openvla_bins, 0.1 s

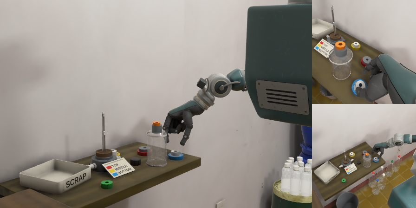R 60 114 1295, -20 96 -18, -89 -10 44, 23, tips 14 21 124, 15 73 126, 7 44 73, -10 41 62, -22 40 56. Base. Camera 412, 0 -98 -19

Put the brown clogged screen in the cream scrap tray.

121 113 122 128 128 128 101 128 128 128 128 128 128 128 128 128 128 128 128 128 128 128 128 128 128
